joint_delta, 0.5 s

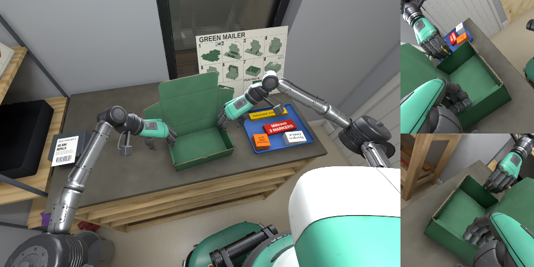R joints 75 44 -59 94 99 -77 -44, 512 -102 89, 1 1 -100, 6 100 1, 42, tips 15 18 124, 21 76 125, 4 75 124, -12 76 122, -28 78 109. L joints 95 51 -85 83 121 -75 -66, 532 176 90, 1 -1 -100, 7 100 -1, 42, tips 15 -18 124, 21 -75 125, 4 -74 124, -12 -76 121, -27 -78 110. Torso joints 220. Base. Camera 174 176 679, 51 -21 -84, -38 -93 1

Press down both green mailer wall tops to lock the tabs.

R490495493489493504490501t500500501i500500501m500502502r500499500l500500500 L487494496490494506490502t500499500i501499501m499497502r500499500l500501500 T499 B500500500
